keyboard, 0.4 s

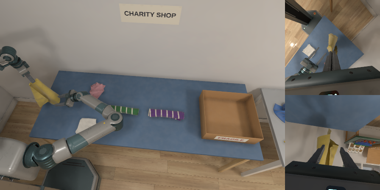R -690 1199 703, -90 42 10, -11 0 -99, 66. L -793 988 746, 0 100 0, -70 0 72, 2. Base. Camera 2245, -1 85 53, 100 2 0

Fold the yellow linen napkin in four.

R> a13 r3 s10 e3 x16
